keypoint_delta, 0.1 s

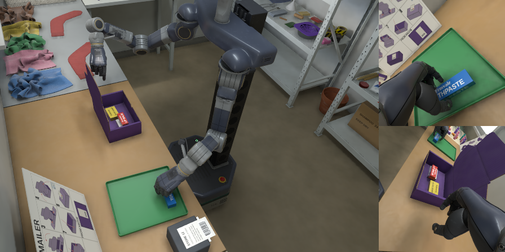R -334 953 1229, 0 100 0, 22 0 -97, 22, tips 15 21 125, 15 72 125, 6 43 74, -10 40 66, -21 39 59. L 11 1058 658, 0 100 0, 93 0 38, 29, tips 15 -16 124, 15 -77 126, 7 -43 74, -10 -40 66, -22 -39 60. Base. Camera 1087, 7 72 69, 100 -10 0

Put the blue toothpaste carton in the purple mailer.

R500500500501500495499500504t500500500i500499500m500500500r500500499l500500500 L500500500493499497506499503t500495500i500506500m500500500r500500500l500500500 B500500500
